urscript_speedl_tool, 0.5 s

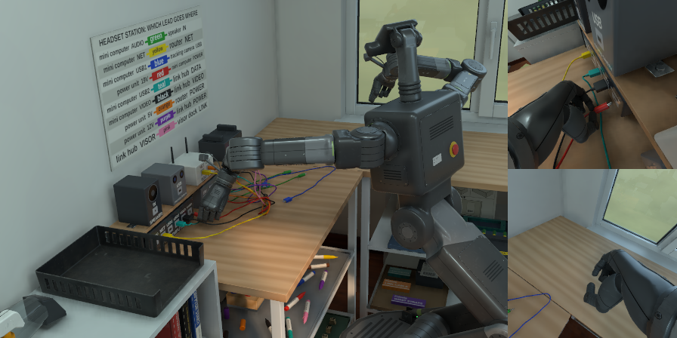R 404 641 2174, -40 91 8, 20 0 98, 6, tips 18 32 107, 18 63 107, 7 44 74, -10 40 66, -21 39 59. L -216 895 1757, -32 93 19, 36 -7 93, 0, tips 17 -37 107, 19 -52 108, 6 -44 68, -10 -41 61, -21 -40 55. Base. Camera 907, -2 38 92, 100 6 0

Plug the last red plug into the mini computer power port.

speedl(in_tool([0.000, 0.000, 0.000, 0.00, 0.00, 0.00]), a=5) # right
rq_move(239) # right
set_thumb([0.000, 0.000, 0.000]) # right
set_index([0.000, 0.000, 0.000]) # right
set_middle([0.000, 0.000, 0.000]) # right
set_ring([0.000, 0.000, 0.000]) # right
set_little([0.000, 0.000, 0.000]) # right
speedl(in_tool([0.012, -0.002, 0.000, 0.04, 0.04, -0.11]), a=5) # left
rq_move(255) # left
set_thumb([0.000, -0.004, -0.004]) # left
set_index([0.000, 0.004, -0.004]) # left
set_middle([0.000, 0.000, -0.003]) # left
set_ring([0.000, 0.000, -0.003]) # left
set_little([0.001, -0.002, -0.003]) # left
set_base([0.000, 0.000, 0.000])
